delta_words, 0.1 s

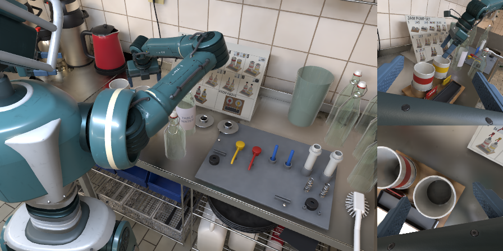R -178 641 958, -8 92 39, 97 -2 25, 100. L -501 546 938, 98 10 16, 16 1 -99, 110. Base. Camera 819, 0 68 73, 100 0 0

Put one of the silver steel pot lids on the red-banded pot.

R right 55 up 24 away 9 tipnear 5 tipright 2 close 3 L right 0
